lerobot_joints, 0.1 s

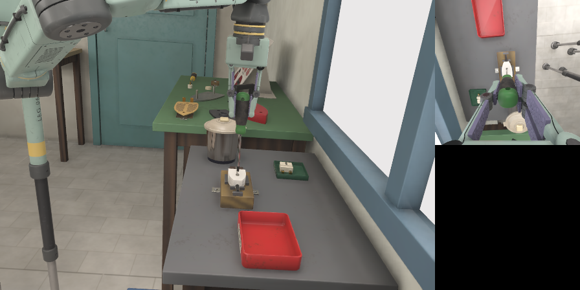R joints 38 115 -80 100 -64 95 141, 681 144 922, 0 1 -100, -97 -25 0, 28. Torso joints 547. Base. Camera 879 -623 1123, -29 89 -35, 94 33 6
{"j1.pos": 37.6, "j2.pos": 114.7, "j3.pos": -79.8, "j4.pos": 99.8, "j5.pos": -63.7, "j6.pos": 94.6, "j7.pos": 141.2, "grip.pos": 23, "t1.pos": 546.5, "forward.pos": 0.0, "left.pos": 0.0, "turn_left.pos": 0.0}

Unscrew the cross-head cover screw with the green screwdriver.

{"j1.pos": 37.6, "j2.pos": 114.7, "j3.pos": -79.8, "j4.pos": 99.8, "j5.pos": -63.7, "j6.pos": 94.6, "j7.pos": 141.4, "grip.pos": 15, "t1.pos": 546.5, "forward.pos": -0.2, "left.pos": -0.1, "turn_left.pos": 0.0}
